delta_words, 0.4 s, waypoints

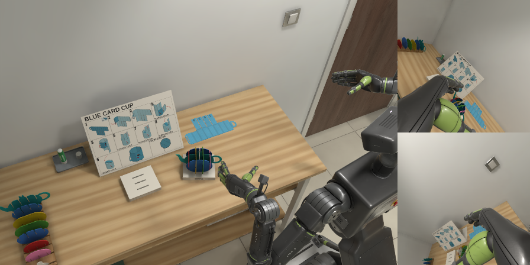R 572 1086 1100, -95 18 -25, -21 20 96, 96, tips 15 -12 123, 21 106 124, 4 106 125, -13 107 122, -28 104 102. L 182 1222 812, 18 33 92, 98 -9 -16, 96, tips 15 12 123, 21 -106 124, 4 -106 125, -13 -107 122, -28 -104 102. Base. Camera 1643, 3 79 62, 100 -3 0

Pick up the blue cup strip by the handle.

R left 2 L left 2 down 1 tipaway 0 B514518401
